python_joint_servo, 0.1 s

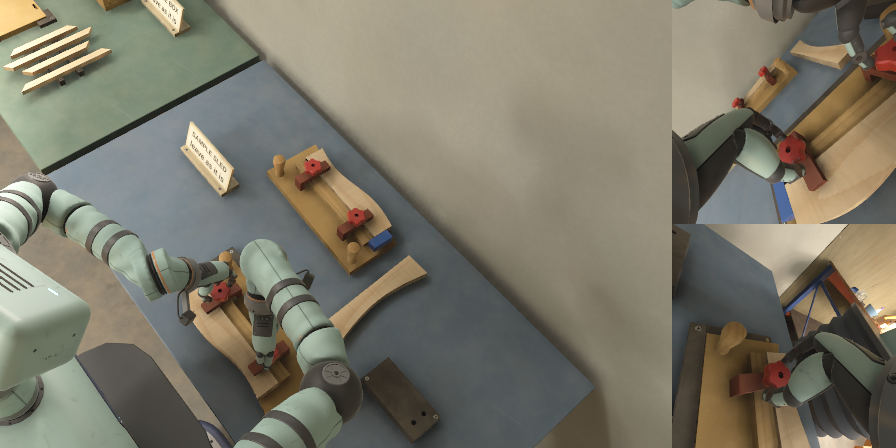R joints 73 10 -85 72 143 -134 -96, 342 -8 895, 0 0 -100, -71 -70 0, 24, tips 13 14 105, 13 64 106, 5 36 62. L joints 27 48 -59 132 41 -105 109, 345 153 896, 0 0 -100, -100 -1 0, 24, tips 13 -14 105, 12 -65 106, 5 -37 62. Torso joints 335. Base. Camera 122 -372 2066, 37 36 -86, 76 -65 5
right.servo_j([1.280, 0.167, -1.479, 1.260, 2.494, -2.331, -1.679])
right.gripper.move(0.024)
right.move_thumb(0.013, 0.014, 0.105)
right.move_index(0.013, 0.064, 0.106)
right.move_middle(0.005, 0.036, 0.062)
left.servo_j([0.463, 0.845, -1.031, 2.306, 0.720, -1.825, 1.901])
left.gripper.move(0.024)
left.move_thumb(0.013, -0.014, 0.105)
left.move_index(0.012, -0.065, 0.106)
left.move_middle(0.005, -0.037, 0.062)
torso.move(0.335)
base.move(0.000, 0.000, 0.000)

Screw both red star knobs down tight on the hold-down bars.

right.servo_j([1.278, 0.167, -1.477, 1.249, 2.498, -2.322, -1.672])
right.gripper.move(0.008)
right.move_thumb(0.013, 0.017, 0.105)
right.move_index(0.013, 0.059, 0.105)
left.servo_j([0.467, 0.856, -1.036, 2.308, 0.716, -1.797, 1.878])
left.gripper.move(0.019)
left.move_thumb(0.013, -0.016, 0.105)
left.move_index(0.013, -0.061, 0.106)
